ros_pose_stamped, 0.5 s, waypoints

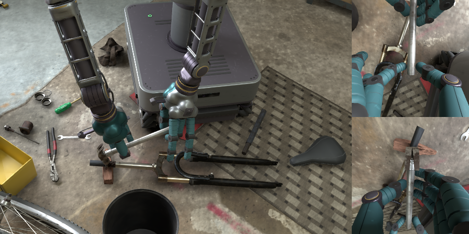R 474 -363 152, -6 23 -97, -98 -18 2, 15, tips 0 -24 231, 37 22 234, 0 20 234, -37 18 234. L 451 -183 192, 4 -25 -97, -99 -17 0, 25, tips 0 30 231, 37 -132 228, 0 -23 234, -37 -135 228. Camera 1372 -420 1402, -62 18 -76, 20 98 7
right_pose: {position: {x: 0.4741, y: -0.3628, z: 0.1523}, orientation: {x: -0.763, y: 0.635, z: 0.098, w: 0.071}}
right_gripper: {position: 0.0151}
right_thumb: {thumb_x: 0.0000, thumb_y: -0.0235, thumb_z: 0.2306}
right_index: {index_x: 0.0368, index_y: 0.0215, index_z: 0.2340}
right_middle: {middle_x: 0.0000, middle_y: 0.0199, middle_z: 0.2340}
right_ring: {ring_x: -0.0368, ring_y: 0.0183, ring_z: 0.2341}
left_pose: {position: {x: 0.4514, y: -0.1834, z: 0.1915}, orientation: {x: 0.759, y: -0.638, z: 0.097, w: 0.082}}
left_gripper: {position: 0.0252}
left_thumb: {thumb_x: 0.0000, thumb_y: 0.0305, thumb_z: 0.2315}
left_index: {index_x: 0.0368, index_y: -0.1320, index_z: 0.2281}
left_middle: {middle_x: 0.0000, middle_y: -0.0230, middle_z: 0.2342}
left_ring: {ring_x: -0.0368, ring_y: -0.1350, ring_z: 0.2276}

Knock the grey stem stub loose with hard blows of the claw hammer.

right_pose: {position: {x: 0.4735, y: -0.3633, z: 0.1532}, orientation: {x: -0.761, y: 0.637, z: 0.093, w: 0.078}}
right_gripper: {position: 0.0006}
right_thumb: {thumb_x: 0.0000, thumb_y: -0.0082, thumb_z: 0.2245}
right_index: {index_x: 0.0369, index_y: 0.0121, index_z: 0.2304}
right_middle: {middle_x: 0.0000, middle_y: 0.0105, middle_z: 0.2305}
right_ring: {ring_x: -0.0369, ring_y: 0.0088, ring_z: 0.2305}
left_pose: {position: {x: 0.4520, y: -0.1836, z: 0.1938}, orientation: {x: 0.759, y: -0.638, z: 0.097, w: 0.082}}
left_gripper: {position: 0.0209}
left_thumb: {thumb_x: 0.0000, thumb_y: 0.0258, thumb_z: 0.2317}
left_index: {index_x: 0.0369, index_y: -0.1640, index_z: 0.2065}
left_middle: {middle_x: 0.0000, middle_y: -0.0224, middle_z: 0.2343}
left_ring: {ring_x: -0.0369, ring_y: -0.1633, ring_z: 0.2069}
